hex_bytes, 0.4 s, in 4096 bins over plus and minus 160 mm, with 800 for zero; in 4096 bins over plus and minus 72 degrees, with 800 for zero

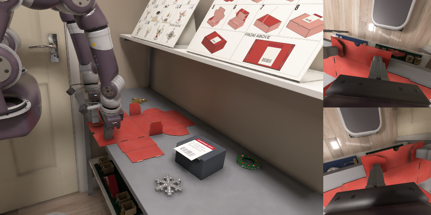R -174 431 758, -14 96 26, -48 -29 83, 0. L -256 432 884, 14 96 -26, -47 29 83, 0. Base. Camera 454, 3 37 93, 100 -7 0

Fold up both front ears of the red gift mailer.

7DB6D155B95E8027FFFFF7DC9365596A07FF800F25800800800
